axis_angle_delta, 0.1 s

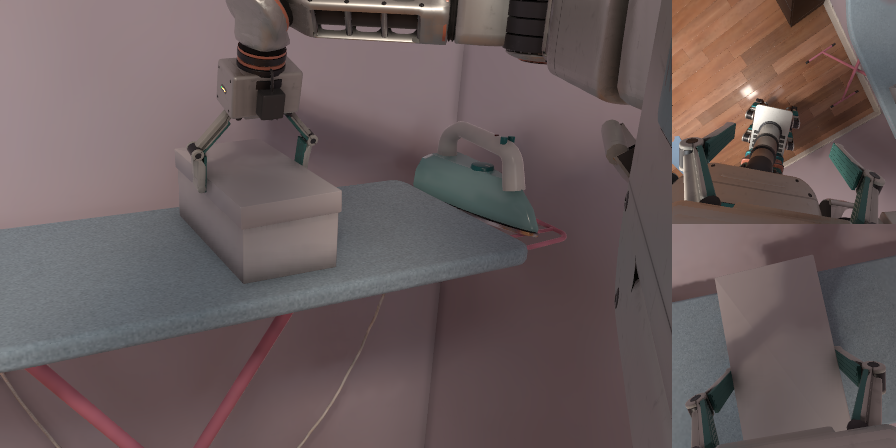R 567 -668 970, 17 -22 -96, -71 -71 4, 141. L 339 -48 1271, 0 0 -100, 0 -100 0, 144. Camera 174 248 1281, 26 -90 -35, -96 -29 4

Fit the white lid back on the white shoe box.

right position: 0.0 0.1 -1.2; rotation: 0.94 -0.33 -0.09 2.1; gripper: 13.6
left position: 0.0 0.0 0.0
